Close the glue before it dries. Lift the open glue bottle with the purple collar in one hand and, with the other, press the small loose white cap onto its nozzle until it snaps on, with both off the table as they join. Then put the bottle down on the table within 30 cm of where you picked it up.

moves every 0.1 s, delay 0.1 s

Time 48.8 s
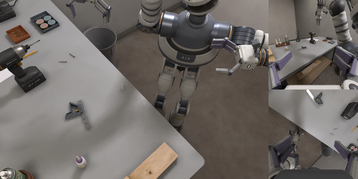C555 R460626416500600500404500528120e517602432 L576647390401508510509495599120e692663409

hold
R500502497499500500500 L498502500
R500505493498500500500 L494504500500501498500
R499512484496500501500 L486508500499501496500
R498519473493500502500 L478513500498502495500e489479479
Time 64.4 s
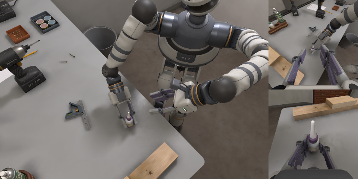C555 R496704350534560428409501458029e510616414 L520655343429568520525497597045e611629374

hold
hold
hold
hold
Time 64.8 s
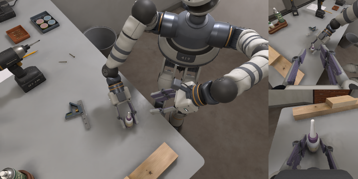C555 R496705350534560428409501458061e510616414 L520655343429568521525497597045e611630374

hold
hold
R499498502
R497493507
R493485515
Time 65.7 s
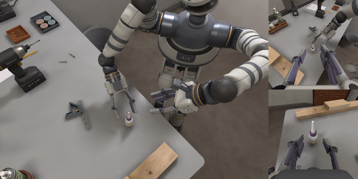C555 R491695359534560428409501459061e510609422 L520655343429568521525497597045e611630374

R491480519e509493510
R495490511
R498496504
hold
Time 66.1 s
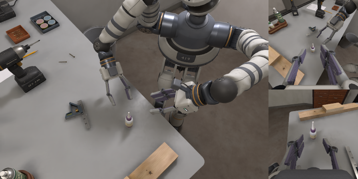C555 R487686368533560427409501459061e513605428 L520655343429568521525497597045e611630374

hold
R500500500
hold
hold
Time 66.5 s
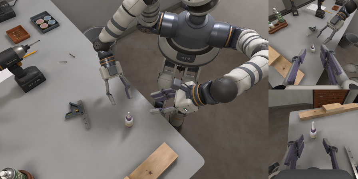C555 R487686368534560428409501459061e513605428 L520655343429568521525497597045e611630374

hold
hold
hold
hold
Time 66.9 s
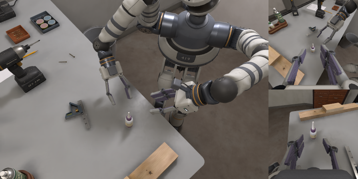C555 R487686368534560428409501458061e513605428 L520655343429568521525497597045e611630374

done
